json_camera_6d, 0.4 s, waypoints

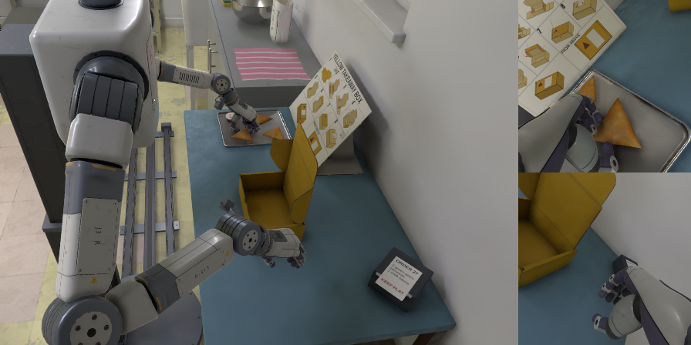R 50 210 1014, 4 70 72, 88 -37 30, 28, tips 15 25 124, 21 68 125, 4 69 125, -13 69 121, -27 71 109. L -57 -150 1603, -8 74 67, -99 -13 3, 20, tips 16 -22 106, 17 -70 107, 6 -44 73, -10 -40 65, -21 -39 59. Base. Camera 1761, 8 -74 -67
{"right": {"position": [0.050, 0.210, 1.014], "rotation": [-0.474, -0.618, 0.627, 0.879, -0.367, 0.304], "gripper": 0.028, "thumb": [0.015, 0.025, 0.124], "index": [0.021, 0.068, 0.125], "middle": [0.004, 0.069, 0.125], "ring": [-0.013, 0.069, 0.121], "little": [-0.027, 0.071, 0.109]}, "left": {"position": [-0.057, -0.150, 1.603], "rotation": [-0.111, 0.656, -0.746, -0.991, -0.133, 0.030], "gripper": 0.020, "thumb": [0.016, -0.022, 0.106], "index": [0.017, -0.070, 0.107], "middle": [0.006, -0.044, 0.073], "ring": [-0.010, -0.040, 0.065], "little": [-0.021, -0.039, 0.059]}, "base": [0.000, 0.000, 0.000]}

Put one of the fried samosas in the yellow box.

{"right": {"position": [0.050, 0.210, 1.014], "rotation": [-0.474, -0.618, 0.627, 0.879, -0.367, 0.304], "gripper": 0.027, "thumb": [0.015, 0.026, 0.124], "index": [0.021, 0.068, 0.125], "middle": [0.004, 0.069, 0.125], "ring": [-0.013, 0.069, 0.121], "little": [-0.027, 0.071, 0.109]}, "left": {"position": [-0.057, -0.148, 1.604], "rotation": [-0.111, 0.657, -0.746, -0.991, -0.133, 0.030], "gripper": 0.005, "thumb": [0.017, -0.025, 0.105], "index": [0.018, -0.066, 0.106], "middle": [0.006, -0.044, 0.069], "ring": [-0.010, -0.041, 0.061], "little": [-0.021, -0.040, 0.055]}, "base": [0.000, 0.000, 0.000]}
